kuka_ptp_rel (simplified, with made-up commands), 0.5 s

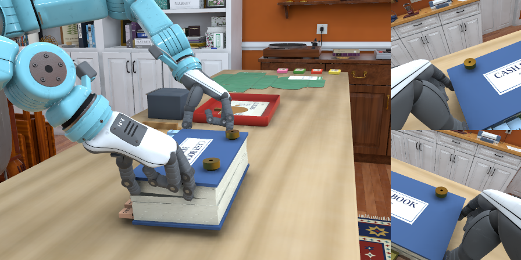R joints 110 39 -116 91 73 -30 77, 630 -132 71, -1 46 -89, 100 -3 -3, 41, tips 8 10 124, 12 89 125, 6 44 72. L joints 115 37 -123 91 73 -28 81, 630 131 74, -1 -45 -89, -100 -3 2, 43, tips 8 -7 124, 12 -88 125, 6 -44 73. Torso joints 253. Base. Camera 835 -640 309, -27 92 -27, 96 28 -2

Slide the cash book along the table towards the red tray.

R: PTP_REL {A1 -0.01, A2 -0.17, A3 0.01, A4 -0.10, A5 -0.02, A6 -0.08, A7 0.08}
R: GRIP(40.3)
L: PTP_REL {A1 -0.04, A2 0.08, A3 -0.04, A4 -0.09, A5 0.19, A6 0.14, A7 -0.24}
L: GRIP(42.0)
SET_base({forward 0.5, left 38.5, turn_left -0.16})
